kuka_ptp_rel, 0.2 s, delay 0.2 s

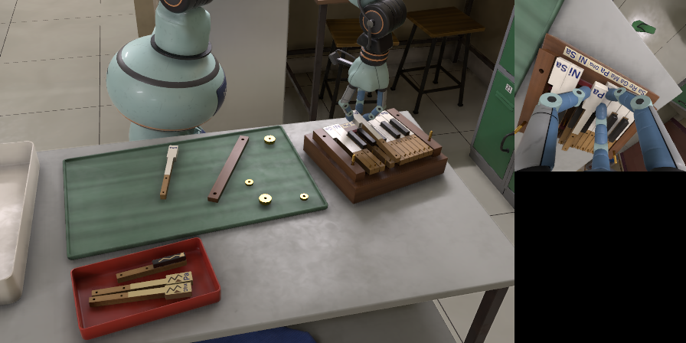R joints 35 31 95 10 52 -68, 404 -277 103, -5 9 -99, 89 46 -1, 22, tips 0 -24 147, 14 9 147, -13 9 147. Torso joints 251. Base. Camera 192 -1398 818, -2 78 -63, 100 4 1

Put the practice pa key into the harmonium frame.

PTP_REL {A1 -0.29, A2 0.48, A3 0.39, A4 -0.42, A5 -1.37, A6 0.96}
GRIP(7.1)
